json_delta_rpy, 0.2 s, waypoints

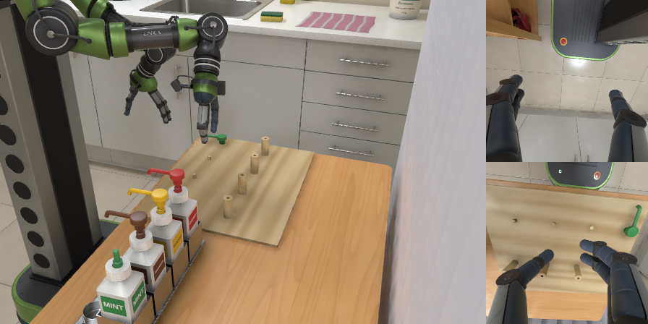R 456 -61 887, -1 1 -100, -18 98 1, 39, tips 0 -29 145, 12 27 147, -12 27 147. L 122 222 760, 0 0 -100, -100 0 0, 126, tips 0 75 145, 12 -74 147, -12 -74 147. Base. Camera 856 -996 1394, -27 82 -50, 95 32 1

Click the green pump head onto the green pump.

{"right": {"position": {"x": -10.3, "y": 67.1, "z": -23.5}, "rotation": {"roll": 0.1, "pitch": -0.4, "yaw": 0.4}, "thumb": {"thumb_x": 0.0, "thumb_y": -0.2, "thumb_z": 0.0}, "index": {"index_x": 0.0, "index_y": -0.5, "index_z": -0.7}, "middle": {"middle_x": 0.0, "middle_y": -0.4, "middle_z": -0.4}}, "left": {"position": {"x": 0.1, "y": 0.1, "z": -0.1}}, "base": {"forward": 0.0, "left": -0.1, "turn_left": 0.0}}
